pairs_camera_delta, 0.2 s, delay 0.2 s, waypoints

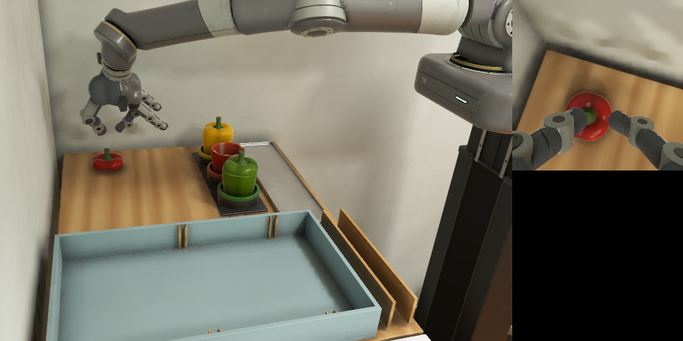R -349 -107 1237, -28 59 75, 86 -19 47, 21, tips 0 -23 176, 30 125 157, 0 21 178, -30 121 160. Camera 596, 7 -89 -45

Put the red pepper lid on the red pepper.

position x=-12 y=+25 z=+9 rotation rx=+2.1 ry=-11.1 rz=-3.3 grip=-1 thumb thumb_x=+0 thumb_y=+1 thumb_z=+0 index index_x=+0 index_y=+0 index_z=-1 middle middle_x=+0 middle_y=-1 middle_z=+0 ring ring_x=+0 ring_y=+3 ring_z=-3
